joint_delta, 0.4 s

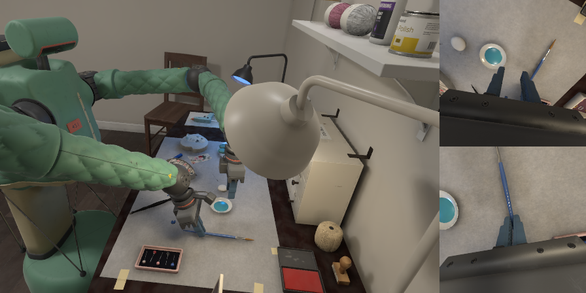R joints -39 130 22 124 78 -42 68, 704 -362 21, 39 0 -92, 0 -100 0, 5. L joints 101 -1 -95 73 -77 88 -97, 784 -274 121, -3 0 -100, 17 -99 0, 32. Torso joints 450. Camera 764 -954 667, -3 87 -49, 100 7 6

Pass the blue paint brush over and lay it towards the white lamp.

R494501500499492502507495 L500499500499500500500500
